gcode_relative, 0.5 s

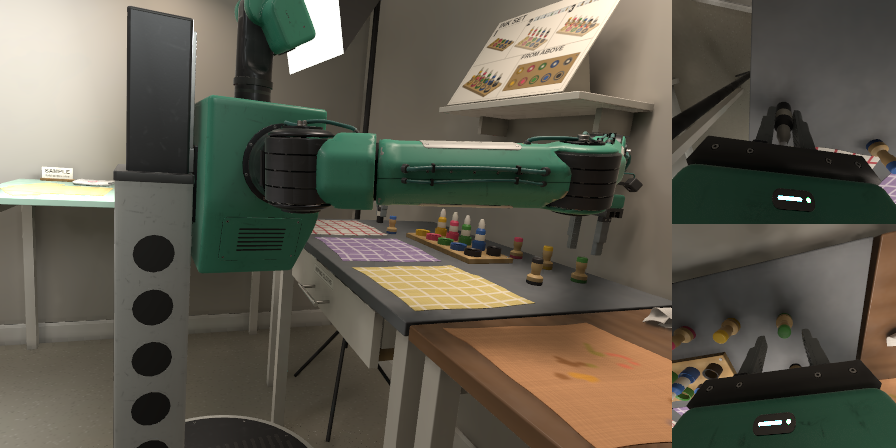R 746 -252 881, -1 0 -100, -10 -100 0, 52. L 655 462 836, 0 0 -100, -10 -100 0, 24. Base. Camera -150 -858 1040, 42 89 -17, 91 -42 8

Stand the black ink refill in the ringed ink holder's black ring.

T2 G91 G1 X-1.3 Y-31.7 Z43.3 A0.0 B0.0 C0.0 S21.6
